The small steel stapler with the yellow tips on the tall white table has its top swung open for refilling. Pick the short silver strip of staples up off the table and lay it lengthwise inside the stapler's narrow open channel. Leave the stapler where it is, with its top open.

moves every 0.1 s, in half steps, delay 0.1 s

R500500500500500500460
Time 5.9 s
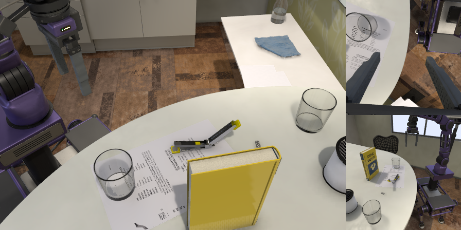C546 R448597369501600500433501574080e383557423

R507502503500498500460
R520506508498496498460
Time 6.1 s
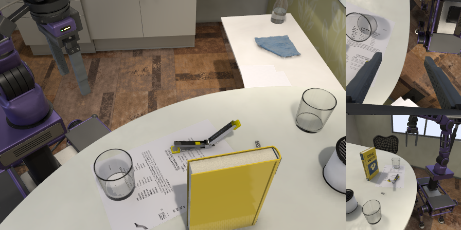C546 R448597369501600500432501574067e383557423

R538512514496492499466
R553518519496488499500
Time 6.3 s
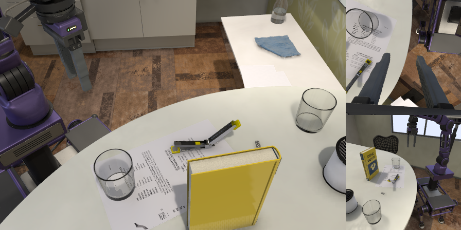C546 R451598370501600498431502572039e383558423

R571526523493486497500
R585530530491482498500
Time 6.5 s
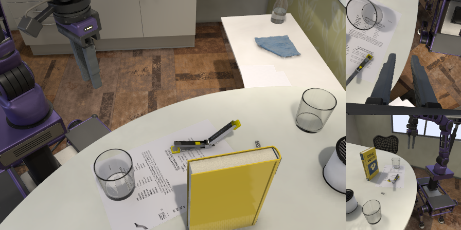C546 R458600372502600497427504569026e386558422

R591532533489480498500
R595534530489478496500
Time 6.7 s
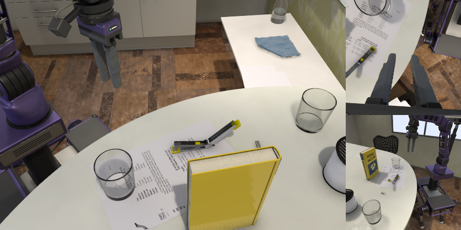C546 R468604376503600493422507563026e389559421

R592534527489476496500
R594534526487476499500
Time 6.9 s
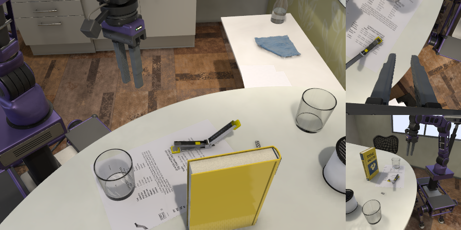C546 R478607379505599489417510556026e394560420

R595536524487476499500
R595536522487474499500
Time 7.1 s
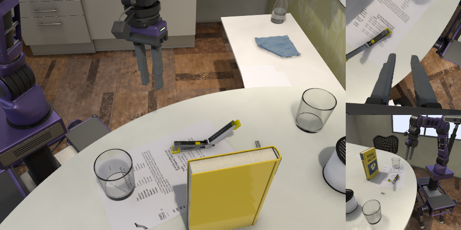C546 R489611382506599485413512547026e401563419

R594538518485474499500
R596540516485472499500
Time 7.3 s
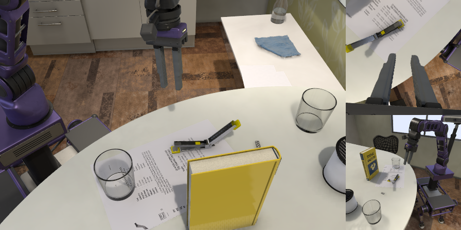C546 R499615384508598481408514537026e408566418

R595542512484470500500
R594542508482470502500
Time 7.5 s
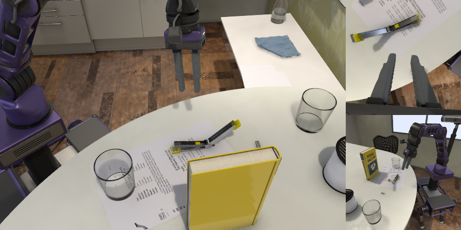C546 R510620386510597476405516526026e416571417

R595544502480466502500
R592548492479464505500
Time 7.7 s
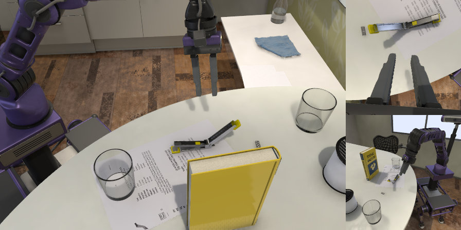C546 R521625387512595470402516513026e425576418

R588550482475462506500
R589554474473460508500
